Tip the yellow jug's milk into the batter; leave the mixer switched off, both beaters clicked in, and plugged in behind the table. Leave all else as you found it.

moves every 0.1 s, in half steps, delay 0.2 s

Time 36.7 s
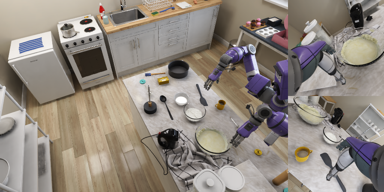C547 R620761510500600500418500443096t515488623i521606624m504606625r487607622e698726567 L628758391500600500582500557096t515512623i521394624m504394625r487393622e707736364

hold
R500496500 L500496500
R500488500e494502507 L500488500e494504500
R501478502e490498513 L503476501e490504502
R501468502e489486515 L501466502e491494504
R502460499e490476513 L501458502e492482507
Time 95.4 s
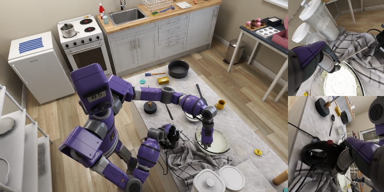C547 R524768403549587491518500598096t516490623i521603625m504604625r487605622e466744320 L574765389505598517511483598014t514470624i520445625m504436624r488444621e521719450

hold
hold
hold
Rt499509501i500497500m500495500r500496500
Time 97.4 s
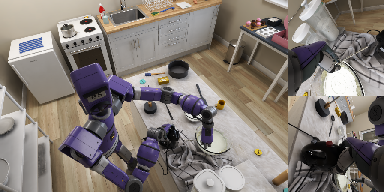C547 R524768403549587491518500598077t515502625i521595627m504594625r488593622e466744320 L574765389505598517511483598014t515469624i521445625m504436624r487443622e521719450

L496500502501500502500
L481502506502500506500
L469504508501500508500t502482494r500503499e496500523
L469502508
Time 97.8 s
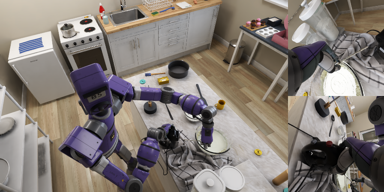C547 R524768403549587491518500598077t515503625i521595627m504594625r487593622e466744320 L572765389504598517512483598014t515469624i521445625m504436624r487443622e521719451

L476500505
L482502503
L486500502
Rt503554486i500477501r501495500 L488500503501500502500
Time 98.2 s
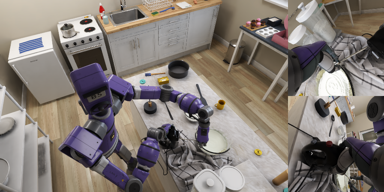C547 R524768403549587491518500598077t515503625i521595627m504594625r487593622e466744320 L566765391502598517512483598014t515469624i521445625m504436624r487443622e519719456

L486500503
L486500502
L487500501
hold
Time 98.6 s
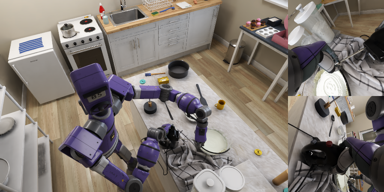C547 R524768403549587491518500598077t515502625i521595627m504594625r488593622e466744320 L563765391501598517512483598014t514469624i521445625m504436624r487443622e519720459

hold
hold
hold
hold
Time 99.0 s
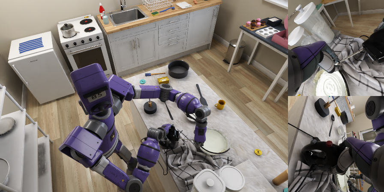C547 R524768403549587491518500598077t516502625i521595627m504594625r488593622e466744320 L563765391501598517512483598014t514469624i521445625m504436624r487443622e519720459

R504502498t502554487i499478502m500485499r500496501 L492500501500502500500
L487500501t505482494
R506502498t502555486r500495501 L484502502
R508502499i499479501r501493500 L483502500
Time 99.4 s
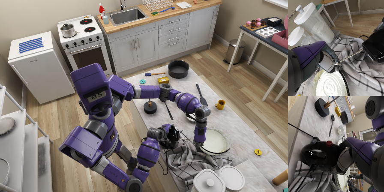C547 R524768403549587491518500598076t516502625i521594628m504594625r488593622e466744320 L562765391501598517512483598014t513469624i521445625m504436624r487443622e518720460

R510502498 L486502502500502500500
R511504495 L485502500
R511504495t500555487r500496500 L484502502501502502500t508483495
R513504495 L483502500
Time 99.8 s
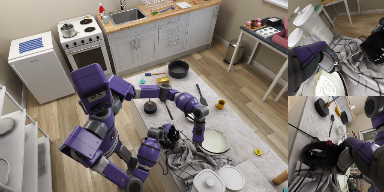C547 R525768404549587491518500598077t518502625i521595627m504593625r488592622e466744321 L560765392502599517513483598013t511468623i521445625m504436624r487442622e518721461

R515504494r500498500 L483504500501502502500
L487504501500502500500t509482495i499513496m500502500r501506497
R509504494t498555487r501497500 L494500500t503487496i499512496m500503500r501505498
Li499513495
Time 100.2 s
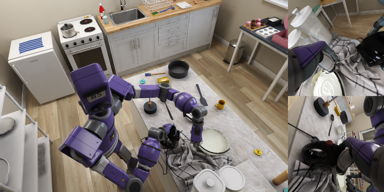C547 R526767404549587491518500598077t518502625i521595627m504593625r488593622e467744321 L558765392502598517514482597005t516463622i521448625m504436624r487445621e517721463

Lt503486495i499514494m500503499r501503499
R509504494 Lt504485495
Rt497555486 Lm500503499
L493502499t505484495i494513494m500502500
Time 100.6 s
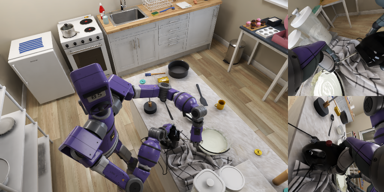C547 R526768403549587491518500598077t517502625i521595627m504593625r488593622e467744321 L558765392502598517514483597004t515464623i525450625m504439623r488446620e517721463

R507504495 L489500500
R509504494 L489500500
L491498499t505483494m500502500
R509504494 L491500499
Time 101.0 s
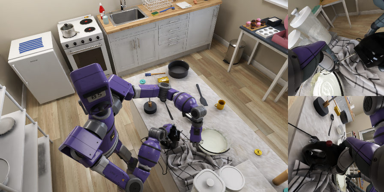C547 R526768403549587491519500598077t516502625i521595627m504593625r488593622e467744321 L557765392502598517514482597002t514463623i518451624m504440623r488447620e517721464

L489500500
R510504494 L489500500
Rt497555487i500480502m501485499r500496501 Li502514495
hold
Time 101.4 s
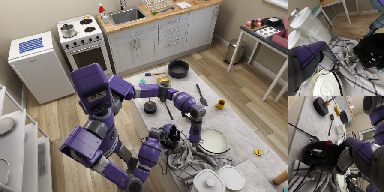C547 R526768403549587491519500598077t516502625i521595627m504593625r488593622e467744321 L556765392503598517514483598000t514461623i517451624m504442623r488447620e517721464

Rr500495501
Rm501485499r501493500 Lt505484494i495515493m500502499r500501500
hold
L488500503t506483494m500502500
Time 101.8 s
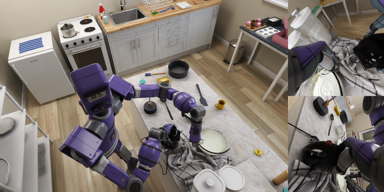C547 R527767403549587491519500598077t516502625i522595627m504593625r488593622e467744321 L556765392503598517513483598000t514462623i525452625m504442623r488448620e517721464

R509504494 L486500502
L483502500502504504500
R511504495t496555486m501485499 L481502501t503481493i497514494r501500500
R512506493 L481502501
